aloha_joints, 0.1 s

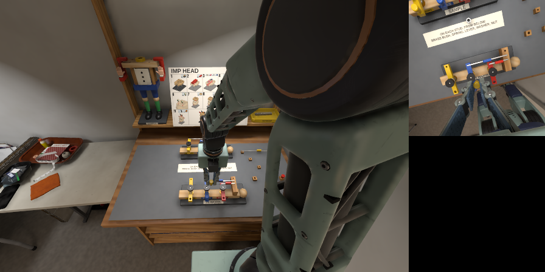R joints -36 9 -19 135 4 37 13, 338 98 1032, 0 0 -100, 0 -100 0, 15. Torso joints 446. Base. Camera 3 133 1587, 73 -2 -68, -2 -100 0
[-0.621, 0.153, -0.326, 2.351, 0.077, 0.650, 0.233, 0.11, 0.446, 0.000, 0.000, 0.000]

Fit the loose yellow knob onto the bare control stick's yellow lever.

[-0.719, 0.158, -0.266, 2.346, 0.071, 0.656, 0.394, 0.00, 0.446, 0.000, 0.000, 0.000]
